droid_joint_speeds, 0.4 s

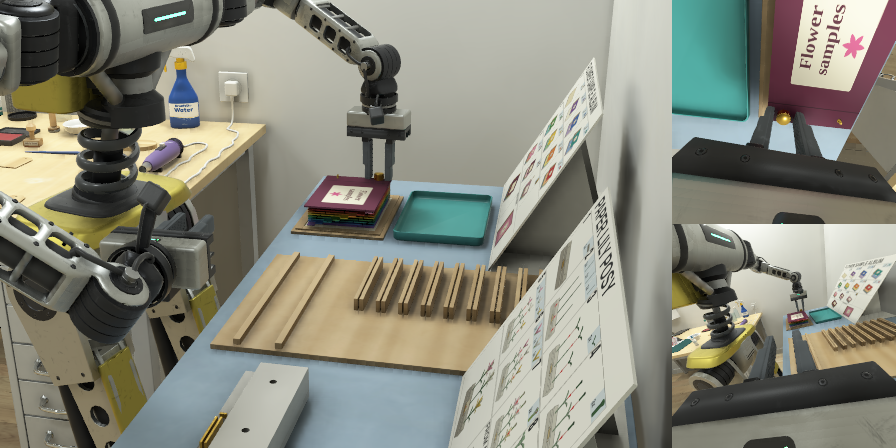R joints 79 81 -117 102 -3 78 -128, 283 -228 204, -20 98 0, 98 20 0, 24. L joints 92 106 -121 119 -106 65 113, 234 457 55, 0 0 -100, -99 -11 0, 28. Torso joints 458. Base. Camera 853 -1041 585, -40 84 -36, 91 42 -1

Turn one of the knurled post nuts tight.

[0.00, 0.00, 0.00, 0.00, 0.00, 0.00, 0.00, 0.78, 0.16, 0.04, -0.12, 0.00, -0.02, 0.05, 1.52, 0.75, 0.000, 0.000, 0.000, 0.000]
